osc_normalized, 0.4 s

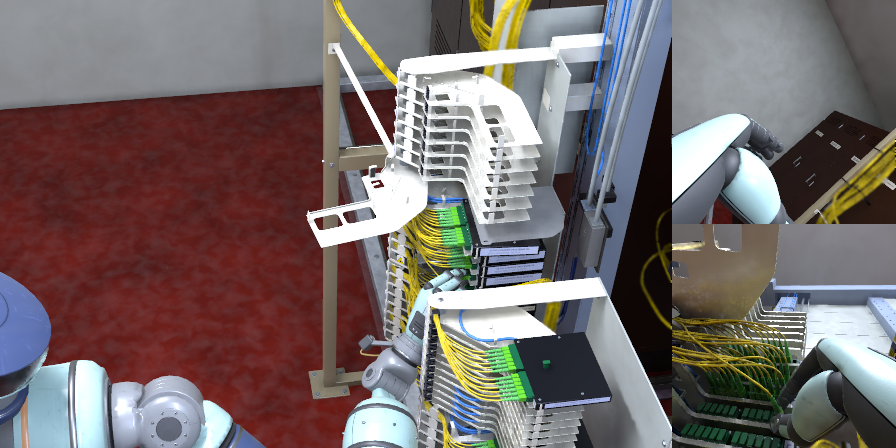R 357 -733 984, 58 -81 6, -11 0 99, 0, tips 14 37 124, 18 54 124, 7 45 62, -10 43 56. L 513 113 1167, 21 -98 5, -96 -22 -20, 96, tips 15 12 123, 21 -106 124, 4 -106 125, -13 -107 122. Camera -992 -296 2306, 75 -12 -65, -15 -99 1

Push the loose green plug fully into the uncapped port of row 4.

[0.004, 0.008, -0.005, 0.064, -0.003, -0.002, 0.99, -0.003, -0.050, 0.025, -0.012, 0.057, 0.034, 0.000, 0.000, 0.000, 0.000, 0.000, 0.000, 0.000, 0.000, 0.000, 0.000, 0.000, 0.000, -1.00, 0.000, 0.000, 0.000, 0.000, 0.000, 0.000, 0.000, 0.000, 0.000, 0.000, 0.000, 0.000]
